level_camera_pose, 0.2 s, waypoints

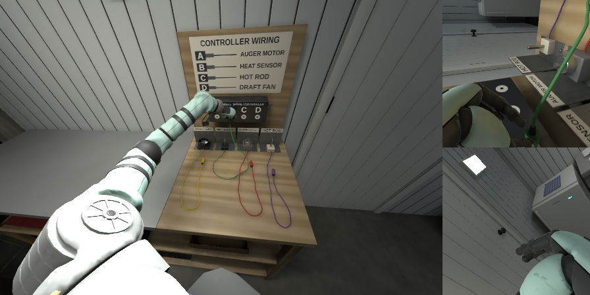R 496 92 31, 2 12 99, 97 25 -5, 81, tips 13 -10 103, 18 89 104, 3 90 105. L 25 374 660, 6 72 69, -100 0 9, 7, tips 13 -27 104, 15 -55 105, 5 -38 53. Base. Head 36 37. Camera 558, -3 65 76, 100 5 0
R624523258502512599597525495081t500500500i500500500m500500500 L506594415506572569400500509007t500500500i500500500m500500500 B500500500 E500500

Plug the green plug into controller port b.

L509590406506572569400500509019t500510500i499495500m500500505 E499500
